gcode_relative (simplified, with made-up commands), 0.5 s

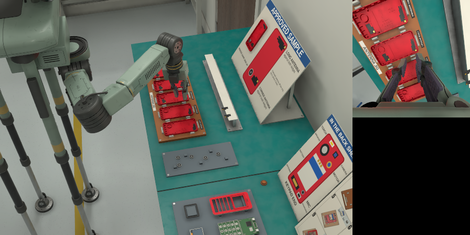R 604 -111 69, 12 8 -99, 93 -36 9, 22. Base. Camera 423 -1399 1203, 9 71 -70, 98 -17 -5

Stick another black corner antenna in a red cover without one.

G91 G1 X41.9 Y-29.8 Z7.5 A5.3 B-0.7 C-20.3 S22.3
